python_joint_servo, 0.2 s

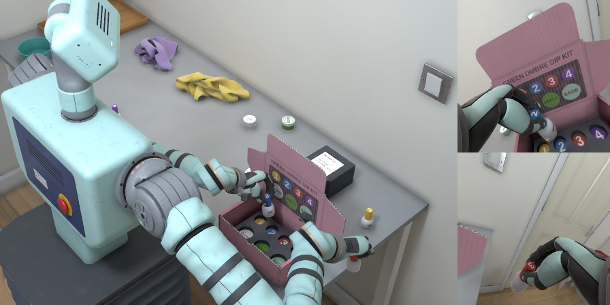R joints -2 69 -25 119 20 -63 122, 422 -396 945, 39 17 -90, 76 -62 21, 12, tips 13 25 104, 18 50 105, 4 49 105. L joints 34 3 -64 90 9 -93 124, 420 -112 911, 27 -32 -91, -95 -23 -21, 11, tips 13 -27 104, 18 -50 105, 3 -51 105. Torso joints 359. Base. Camera -406 -879 2070, 50 56 -67, 74 -67 0
right.servo_j([-0.031, 1.200, -0.434, 2.077, 0.357, -1.092, 2.127])
right.gripper.move(0.012)
right.move_thumb(0.013, 0.025, 0.104)
right.move_index(0.018, 0.050, 0.105)
right.move_middle(0.004, 0.049, 0.105)
left.servo_j([0.595, 0.046, -1.117, 1.573, 0.153, -1.621, 2.165])
left.gripper.move(0.011)
left.move_thumb(0.013, -0.027, 0.104)
left.move_index(0.018, -0.050, 0.105)
left.move_middle(0.003, -0.051, 0.105)
torso.move(0.359)
base.move(0.000, 0.000, 0.000)

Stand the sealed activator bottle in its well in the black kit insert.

right.servo_j([-0.031, 1.200, -0.434, 2.078, 0.357, -1.093, 2.127])
right.gripper.move(0.000)
right.move_thumb(0.014, 0.041, 0.099)
right.move_index(0.017, 0.039, 0.101)
right.move_middle(0.004, 0.044, 0.103)
left.servo_j([0.608, 0.029, -1.124, 1.537, 0.147, -1.602, 2.174])
left.gripper.move(0.000)
left.move_thumb(0.013, -0.042, 0.099)
left.move_index(0.017, -0.042, 0.102)
left.move_middle(0.004, -0.042, 0.101)
